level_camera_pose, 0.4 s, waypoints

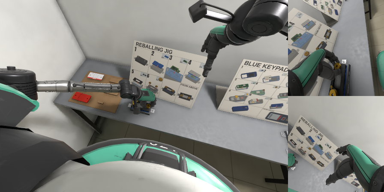R 202 274 310, 0 100 0, 25 0 97, 96, tips 15 -12 123, 21 106 124, 4 106 125, -13 107 122, -28 104 102. L 21 609 315, -2 100 1, -94 -1 -33, 16, tips 15 -32 124, 24 -64 125, 6 -62 124, -10 -42 57, -22 -41 51. Base. Camera 665, 0 85 53, 100 0 0
R551569328500600500525500597096t500500500i500500500m500500500r500500500l500500500 L505652329498600501406499467016t500500500i500500500m500500500r500500500l500500500 B500500500

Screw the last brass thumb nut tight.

R551568327 L505652329499600501401499516001t503477491i497514495m500510496r500499499l501501501
